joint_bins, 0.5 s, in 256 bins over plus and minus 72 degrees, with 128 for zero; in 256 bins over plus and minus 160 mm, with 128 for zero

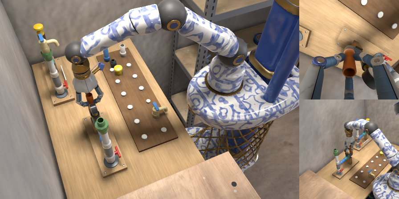R joints 5 44 -12 74 9 64 -107, 604 -114 186, -2 0 -100, 0 100 0, 20, tips 0 -18 146, 16 9 145, -15 9 145. Torso joints 554. Base. Camera 681 648 1091, -25 -58 -78, -91 40 0

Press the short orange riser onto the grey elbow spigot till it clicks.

128 130 128 128 128 127 128 9 128 129 126 124 128 125 133 127 124 128 128 128 128
